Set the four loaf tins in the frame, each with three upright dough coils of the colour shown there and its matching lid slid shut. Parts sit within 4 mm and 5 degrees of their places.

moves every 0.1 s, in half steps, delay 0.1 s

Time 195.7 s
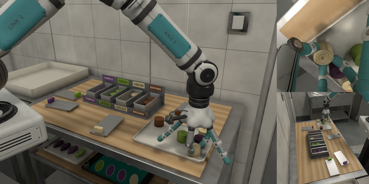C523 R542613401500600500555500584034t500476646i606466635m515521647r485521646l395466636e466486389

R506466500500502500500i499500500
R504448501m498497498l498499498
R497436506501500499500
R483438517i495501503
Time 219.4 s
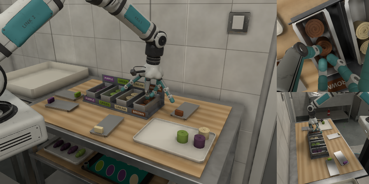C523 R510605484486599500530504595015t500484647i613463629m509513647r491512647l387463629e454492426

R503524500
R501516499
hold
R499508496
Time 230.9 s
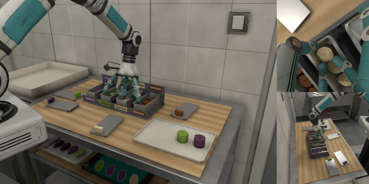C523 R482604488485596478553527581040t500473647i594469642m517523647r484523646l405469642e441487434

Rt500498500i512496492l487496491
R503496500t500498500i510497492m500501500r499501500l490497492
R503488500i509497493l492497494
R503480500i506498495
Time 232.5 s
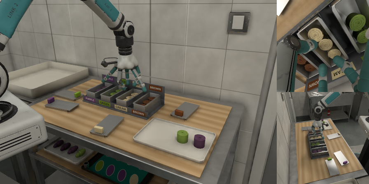C523 R486595494503600504555495583043t500471647i613463629m517524647r483524646l388464629e434475423

R506512500503486497500t500505500m497495500r503496500
R506516500501484496500t500509500m495493500r505493500
R507516499501484496500t500510500m494491500r506492500
R508514500504484496500t500505500m497495500r506492500
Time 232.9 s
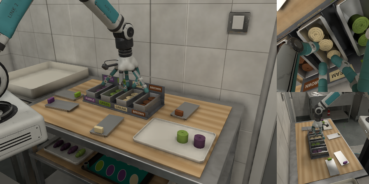C523 R487597494505600506545492589027t500479647i613463629m513518647r487518647l388464629e434475424

R507514499503486497500t500505500m497495500r503496500
R506516500501486496500t500502499m499498499r500499499
R506516500501484496500t500505498i499501501m497496498r502498498l501500501
R506516500503484497500t500501500i500500499m499499500r501499500l499500500
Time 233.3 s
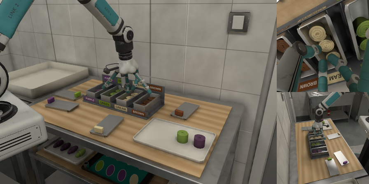C523 R487600494507599508535490593017t500484646i612464630m510513646r490514646l388464629e435476424

R506514500503484497500t500501500i500500499m499499500r501499500l500500501
R508514500503484494500t500503498i496501503m498497498r502497498l504501504
R508518500501486496500t500505498m497496498r502497498l506502506
R504530499501492499500i495501504l507502506
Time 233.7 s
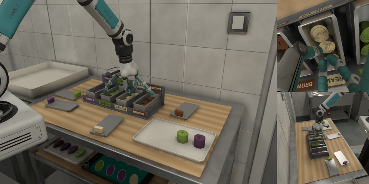C523 R489604494509599511523487597009t500488644i609465632m507510645r492511644l391465633e435476424

R503540500i494502505l506502505
R503532500t500496502i505499496m502503502r498503502l495498495
R503518500r499501502
R499506499t500496502i506498495r499501502
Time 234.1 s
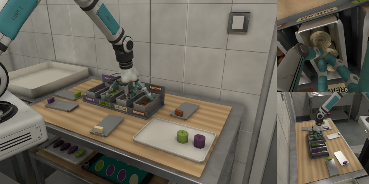C523 R489608494509599512522487597011t500488645i611464631m508511646r491512646l390464632e437479426

R494506494t500496503i503499498r500500501l497499497
R491506494t500495503
R493506496i499500501
Rt500494503m502501501
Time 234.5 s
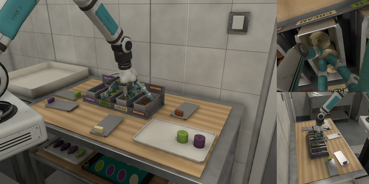C523 R487609493509599512522486596013t500487646i613463629m508512646r491512647l387463629e436478426

R500504497
R500498497
R501492499t500495502
R503482500
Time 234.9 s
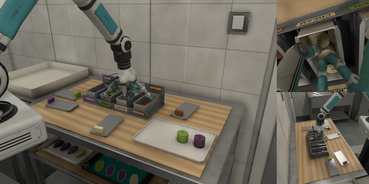C523 R486608493509599512522487597017t500482648i613463629m510513647r491512647l387463629e436477425

R503472500500502500500t500501499m499500500
R503466500499512504500t500503499
R501466501496524507500t500503499
R501468504494530509500t500502499
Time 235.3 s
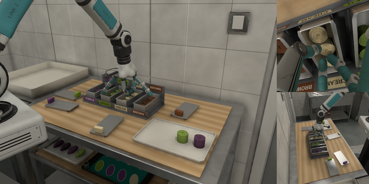C523 R486601493508599510531488594016t500484647i613463629m509513647r491512647l387463629e434475423

R501470504494530509500
R503474503494532509500
R503480503496530507500
R501490501497518506500
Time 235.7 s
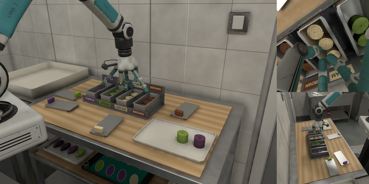C523 R486595493504600505553494585015t500485647i613463629m509513647r491512647l387463629e434475423

hold
hold
R503512503503512500500
R503522506506524500500
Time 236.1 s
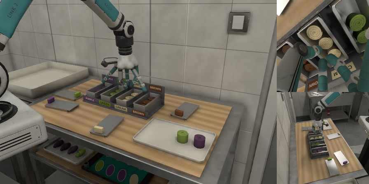C523 R486595494503600505558494582015t500485647i613463629m509513647r491512647l387463629e434475424

R501526504506528500500
R503524503506530500500
R501524504506530500500
R501524504506530500500
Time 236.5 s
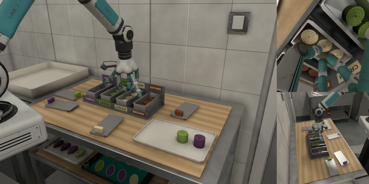C523 R486600495505600508574491567015t500485647i613463629m509513647r491512647l387463629e435476425

R501524504506528500500
R501526504504526501500
R503530503504518501500
R504534501
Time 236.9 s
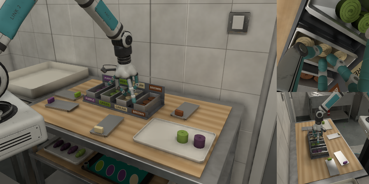C523 R485605496506599510585489552015t500485647i613463629m509513647r491512647l387463629e436478426

R503528500
R503516500
R503508500
R506506500
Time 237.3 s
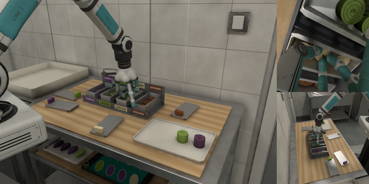C523 R486609496506599511585489551014t500485646i613463629m509513647r491512646l387463629e437479428

R507506501
R507506501
Rr499502501
R506504500
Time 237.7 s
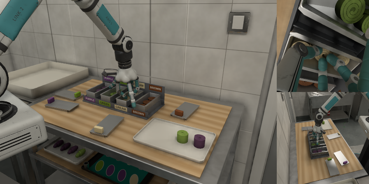C523 R486609496507599511585489551013t500485646i613463629m509513647r493510646l387463629e437480428

R504498499t500499501r498503502
R504492499r497504502
R504482499
R503472500500498500500r499500500
R503470497497488500500t500501499r501499499
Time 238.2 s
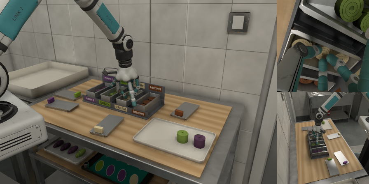C523 R487606496506599511585489551016t500484647i613463629m509513647r490514647l387463629e436478426

R501472496494476500500
R503476494494470500500
R501476496494470500500
R503478494494470500500
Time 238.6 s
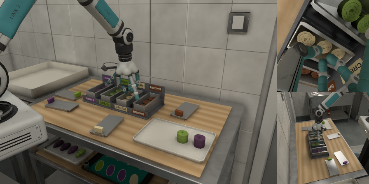C523 R486600495505600509575491566015t500485646i613463629m509513647r491513647l387463629e435476424

R503480494494470500500
R503484494493472501500
R501486496496474501500
R500494497497482500500
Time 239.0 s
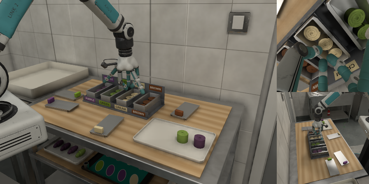C523 R486595494503600505557494582015t500485646i613463629m509513647r491513647l387463629e434475423

hold
R503502500
hold
R506502497t500498500m501501499r499501500
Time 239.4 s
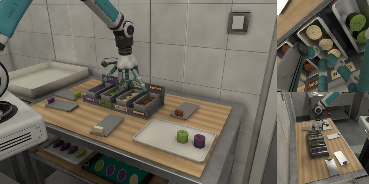C523 R486595494503600504554495584015t500485646i613463629m509513647r491513647l387463629e434475423

R515502481t500494500m503504499r497504500
R526502464t500491500m505507500r495507500
R543502444499500501500t500490500m507509500r494508500
R554502430t500489500m507510500r493509500
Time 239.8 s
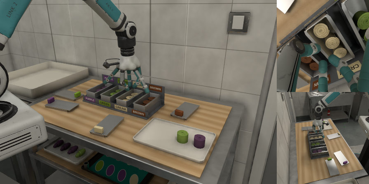C523 R491595487503600504554495584030t500476646i613463629m513518646r487519646l387463629e436474420

R560502419499500501500m505507500
R563502413499500501500
R564502412
R564502412496500501500
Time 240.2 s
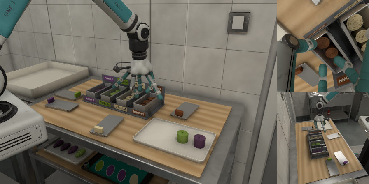C523 R503595468502600504554496584046t500469646i613463629m518525646r482525646l387463629e440472413

R566502413
R566502413
R566502413499502501500
R566502413
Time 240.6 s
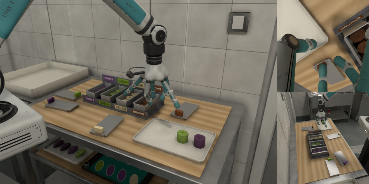C523 R517594449501600502555497584046t500469646i613463629m518525646r482525646l387463629e446473406

R564504414497500500500
R564504414
R563506416497500500500
R559510420
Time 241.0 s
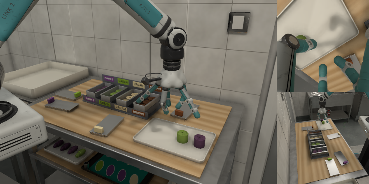C523 R530595431501600501555499584046t500469646i613463629m518525646r482525646l387463629e452475399

R546516439497500500500
R533520457
R518516479499500501500
R508508491
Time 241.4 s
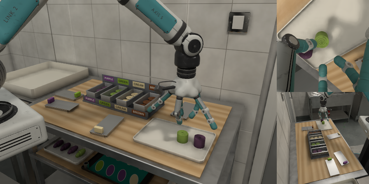C523 R536598421500600500555500584046t500469646i613463629m518525646r482525646l387463629e457479396

hold
hold
R503528503
R501554504
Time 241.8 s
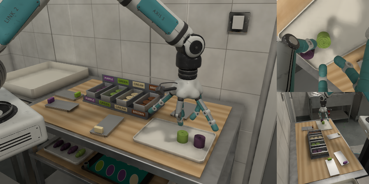C523 R537600420500600500555500584046t500469646i613463629m518525646r482525646l387463629e458479396

R501562501
R503554500t500501500m500499500r501499500
R503542500t500504500m498497500r503496500
R503530500
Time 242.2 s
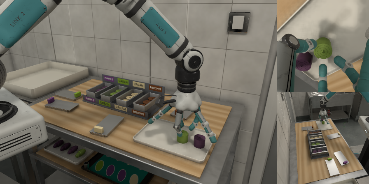C523 R536612421500600500555500584042t500471646i613463629m517524646r483523647l387463629e463484398

R503516500t500504500m497497500r503496500
Rt500504500m497497500r503496500
Rt500504500m498496500r503496500
Rt500499500m501500500r500499500
Rt500503498i499500501m499498498r502497498l502501502
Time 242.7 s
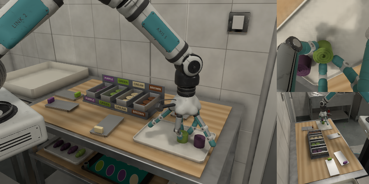C523 R536613421500600500555500584035t500474647i613463629m516521647r485520647l387463629e463485398

R503504500t500505497i496502504m497497497r503496497l505502505
Ri494502506m497497498l506502505
Ri493503506m498497499l506502505
R503492500i494502505r502497499l506502505
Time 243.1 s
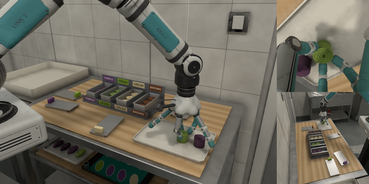C523 R536613421500600500555500584034t500475646i607465635m515521646r486519646l393465634e463485398

R503474500i494502504l506502505
R501454501i495501503l506502504
R500438503497500500500t500504499i496501502l506502504
R489434511i495502503l505502503
